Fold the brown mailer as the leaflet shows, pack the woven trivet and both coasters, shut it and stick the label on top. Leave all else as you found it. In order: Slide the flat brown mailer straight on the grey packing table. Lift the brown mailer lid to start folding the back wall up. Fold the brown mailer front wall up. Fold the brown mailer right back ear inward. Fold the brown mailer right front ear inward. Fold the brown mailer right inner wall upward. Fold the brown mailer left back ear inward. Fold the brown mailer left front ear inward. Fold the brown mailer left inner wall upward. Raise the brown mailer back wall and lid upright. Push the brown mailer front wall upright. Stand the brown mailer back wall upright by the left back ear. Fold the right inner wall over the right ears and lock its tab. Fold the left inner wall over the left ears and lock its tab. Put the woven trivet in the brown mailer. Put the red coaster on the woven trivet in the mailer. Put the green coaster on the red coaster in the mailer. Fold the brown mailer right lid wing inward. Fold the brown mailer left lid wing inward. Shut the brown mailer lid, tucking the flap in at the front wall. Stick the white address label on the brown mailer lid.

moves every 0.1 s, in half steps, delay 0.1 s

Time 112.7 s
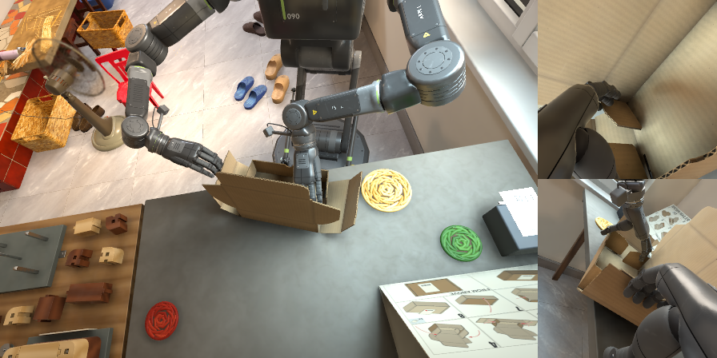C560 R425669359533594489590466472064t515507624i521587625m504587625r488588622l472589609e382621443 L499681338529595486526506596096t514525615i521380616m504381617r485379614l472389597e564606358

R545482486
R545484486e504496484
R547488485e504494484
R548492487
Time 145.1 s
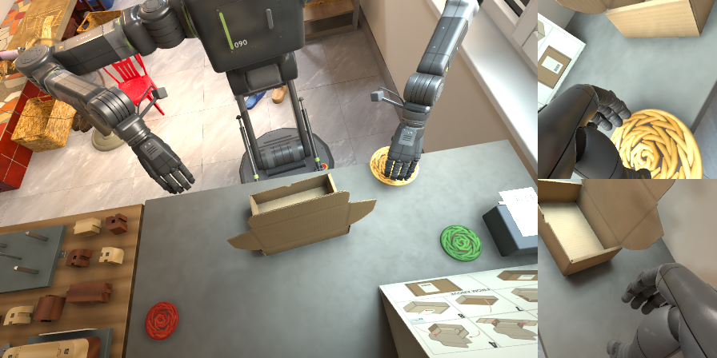C560 R416644339500600500567500426047t515516624i521578625m504578626r487578622l473580610e334597400 L558684357503600499536500593058t515491624i521417625m504418625r488418622l472414609e602600441

L504500539473474506500t500497500
L505500536471474505500t500501500i500501500m500501500
L505500536471474505500t500496500i500503500m500502500
L505498536471474505500t500498500i500501500m500501500
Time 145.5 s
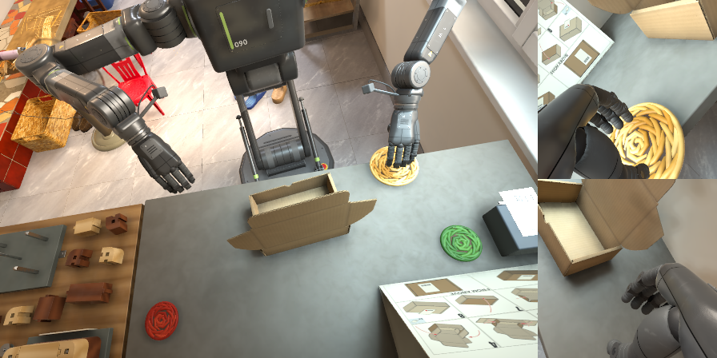C560 R416644339500600500567500426047t515516624i521578625m504578626r487578622l473580610e334597400 L559684363502599483520516597053t515488625i521420625m504420625r488420622l472418609e602603452

L505498536472472507500t500496500i500502500m500501500
L504498535473474506500t500499500i500499500m500499500
L502498531473476506500
L501500525480482505500
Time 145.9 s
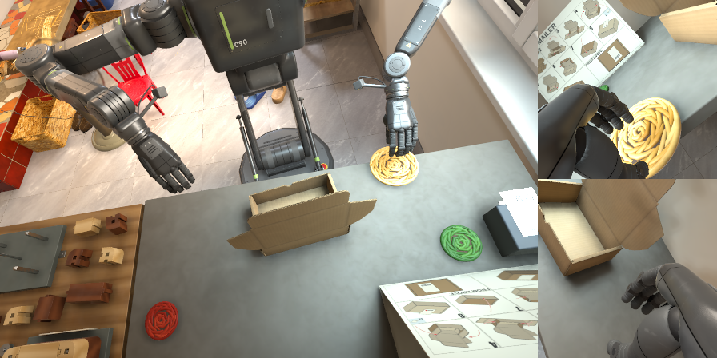C560 R416644339500600500567500426047t515516624i521578625m504578626r487578622l473580610e334597400 L560683371503593463500537593049t515485625i521421625m504421625r488420622l472418609e601604461

L500500516486486503500
L501500506492494502500
hold
L500500500500500500500
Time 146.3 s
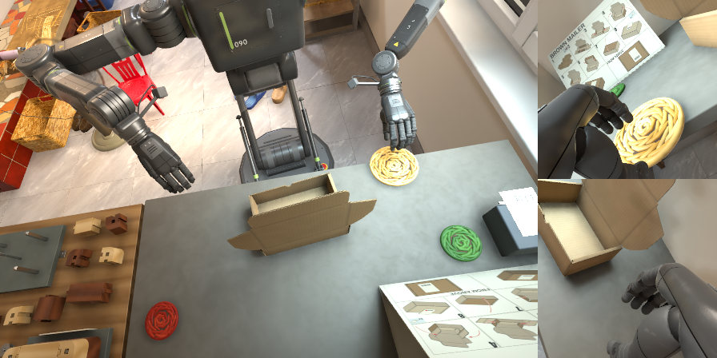C560 R416644339500600500567500426047t515516624i521578625m504578626r487578622l473580610e334597400 L560683374504589454491546589050t515485625i521420625m504420625r488420622l472418609e601604461

hold
hold
L501506502495500499500
L500514504487500498500
